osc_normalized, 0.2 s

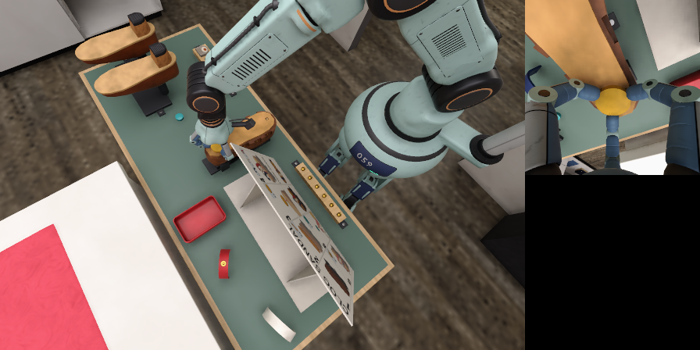R 401 -372 100, -1 -1 -100, 96 27 -1, 38, tips 0 -26 132, 23 14 132, -24 14 132. Base. Camera 594 -98 746, -31 -17 -94, -65 75 7

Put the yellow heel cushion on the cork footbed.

[0.001, -0.001, 0.007, 0.000, 0.000, 0.000, 0.67, 0.000, -0.039, 0.020, 0.055, 0.028, 0.030, -0.056, 0.034, 0.031, 0.000, 0.000, 0.000]
